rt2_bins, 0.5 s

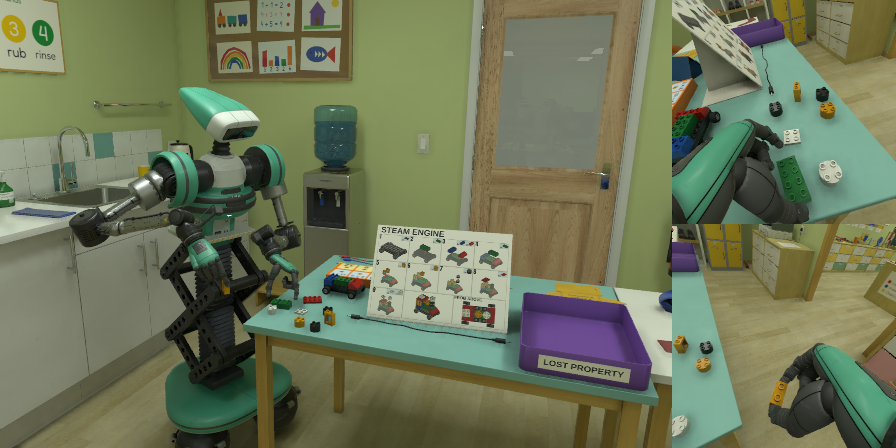R 460 -304 153, 17 38 -91, 91 -42 0, 15, tips 15 26 124, 16 67 125, 6 45 62, -10 43 56, -22 42 51. L 454 -74 42, 19 -38 -91, -90 -44 0, 54, tips 15 1 124, 15 -94 125, 6 -44 74, -10 -40 66, -21 -39 60. Base. Camera 1620 -1143 655, -64 73 -23, 75 66 1

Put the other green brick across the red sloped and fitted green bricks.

0 128 128 128 128 128 128 255 128 128 128 128 128 128 128 128 128 128 128 128 128 128 128 128 128 112 128 128 128 109 128 128 128 128 128 128 128 128 128 128 128 128 128 128 128 128 128 128
